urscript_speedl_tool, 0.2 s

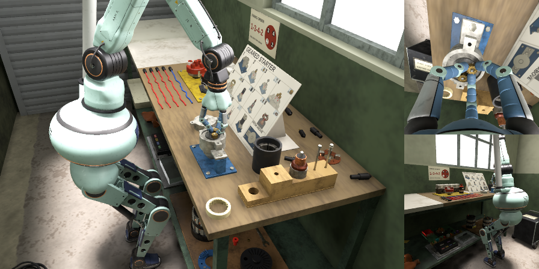R 49 610 963, 0 100 0, 100 0 3, 15, tips 0 -15 146, 14 8 146, -13 7 146. Base. Camera 1509, 0 55 84, 100 0 0

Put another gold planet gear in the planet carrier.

speedl(in_tool([0.000, 0.000, 0.000, 0.00, 0.00, 0.00]), a=5)
rq_move(221)
set_thumb([0.000, -0.019, 0.003])
set_index([0.024, 0.014, 0.006])
set_middle([-0.026, 0.013, 0.005])
set_base([0.000, 0.000, 0.00])
